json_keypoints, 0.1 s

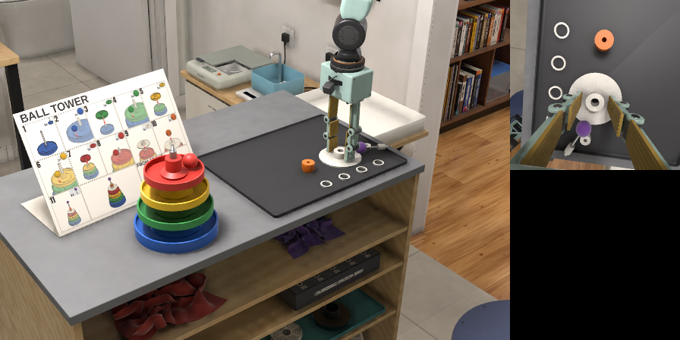R 631 -69 896, 0 0 -100, 68 -73 0, 56. Base. Camera 732 1785 1888, 6 -86 -50, -100 -8 1
{"arm": {"points": [630.9, -68.7, 1016.1, 604.8, -41.1, 896.1, 656.7, -96.8, 896.1]}, "base": [0.0, 0.0, 0.000]}

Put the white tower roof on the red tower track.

{"arm": {"points": [631.3, -68.8, 1015.3, 618.6, -55.7, 895.3, 643.2, -82.1, 895.3]}}
